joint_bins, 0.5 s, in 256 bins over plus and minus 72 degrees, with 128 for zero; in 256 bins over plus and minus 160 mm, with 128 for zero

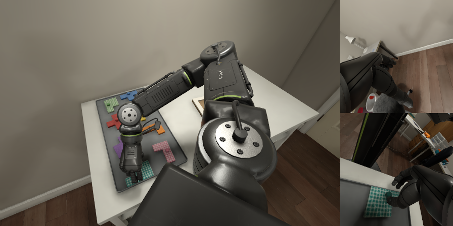R joints 89 76 -115 128 112 -59 -83, 287 -220 853, 0 0 -100, -50 87 0, 27, tips 13 19 104, 20 59 105, 5 59 105, -8 33 55, -18 33 50. L joints -67 55 96 141 91 -81 16, 282 412 1055, 0 0 -100, -100 0 0, 81, tips 13 10 103, 18 -89 104, 3 -90 105, -11 -90 102, -24 -88 86. Torso joints 694. Base. Head -61 46. Camera 90 -70 1366, 34 -61 -72, -87 -49 0

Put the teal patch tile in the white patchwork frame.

125 125 127 125 127 131 127 57 128 129 128 128 126 128 128 126 128 128 129 128 128 128 128 128 128 128 128 128 128 128 255 128 128 128 128 128 128 128 128 128 128 128 128 128 128 128 128 128 128 128 128 128
